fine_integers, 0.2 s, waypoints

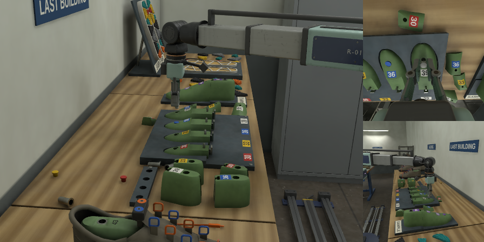R 693 -389 74, 0 0 -100, 0 -100 0, 14. Camera 547 1041 517, 8 -94 -34, -100 -9 2
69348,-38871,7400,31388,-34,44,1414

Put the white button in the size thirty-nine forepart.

69348,-38873,6900,31445,-35,-61,1
